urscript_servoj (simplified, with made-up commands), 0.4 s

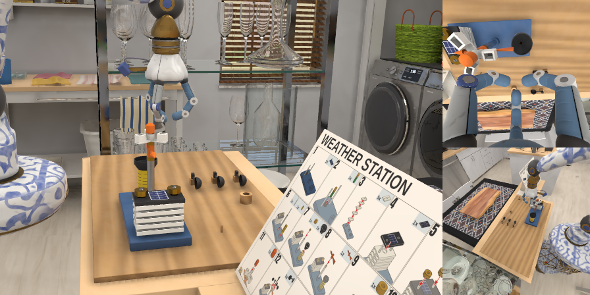R joints 39 11 33 108 -5 62 -62, 454 -62 1097, 1 3 -100, 53 85 3, 22, tips 0 -19 132, 17 9 132, -17 9 132. Torso joints 580. Base. Camera 281 -1132 1336, 26 93 -27, 96 -26 3
servoj([0.6796, 0.1993, 0.5689, 1.8801, -0.0880, 1.0848, -1.0887])
rq_move(215)
set_thumb([0.000, -0.019, 0.132])
set_index([0.017, 0.009, 0.132])
set_middle([-0.017, 0.009, 0.132])
set_torso([0.580])
set_base([0.000, 0.000, 0.0000])

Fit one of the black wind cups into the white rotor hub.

servoj([0.3714, 0.4064, 0.4677, 1.8369, -0.1506, 0.8914, -0.1932])
rq_move(212)
set_thumb([0.000, -0.020, 0.133])
set_index([0.018, 0.010, 0.133])
set_middle([-0.018, 0.010, 0.133])
set_base([0.000, 0.000, 0.0004])
